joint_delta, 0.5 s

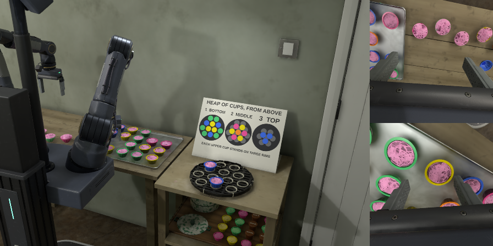R joints -21 39 -1 122 -40 28 28, 377 -82 833, 8 4 -100, -48 88 0, 75. L joints -4 10 0 102 -21 70 12, 411 252 1031, 0 0 -100, 0 100 0, 110. Torso joints 496. Base. Camera -1058 -903 1644, 87 27 -41, 30 -95 2

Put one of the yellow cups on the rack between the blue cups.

R471537493490490482525500
